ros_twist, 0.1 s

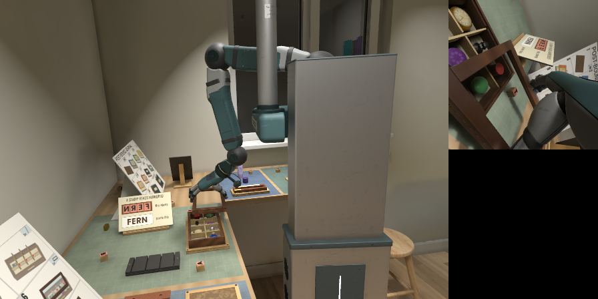R 234 384 71, 43 6 -90, -11 99 2, 96, tips 15 -24 117, 21 115 118, 5 114 121. Base. Camera -810 274 503, 98 3 -21, 2 -100 -5

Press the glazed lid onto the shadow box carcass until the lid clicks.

twist: {linear: {x: 0.000, y: 0.000, z: 0.000}, angular: {x: 0.00, y: 0.00, z: 0.00}}
gripper: {position: 0.096}
thumb: {thumb_x: 0.000, thumb_y: 0.000, thumb_z: 0.000}
index: {index_x: 0.000, index_y: 0.000, index_z: 0.000}
middle: {middle_x: 0.000, middle_y: 0.000, middle_z: 0.000}
cmd_vel: {linear: {x: -0.250, y: -0.001}, angular: {z: 0.06}}
